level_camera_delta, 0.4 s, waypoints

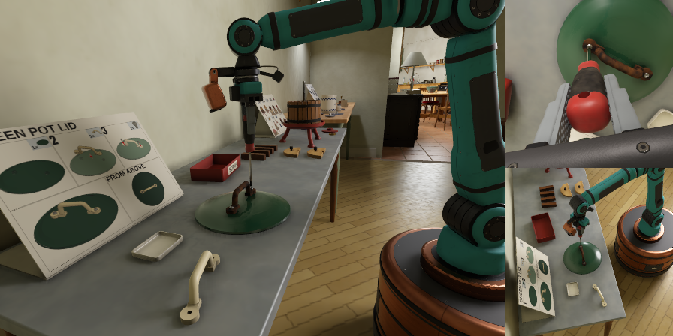R -14 107 737, 0 100 0, 31 0 -95, 31. Camera 319, -1 28 96, 100 5 0

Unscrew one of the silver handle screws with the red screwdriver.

R499500497501607500490
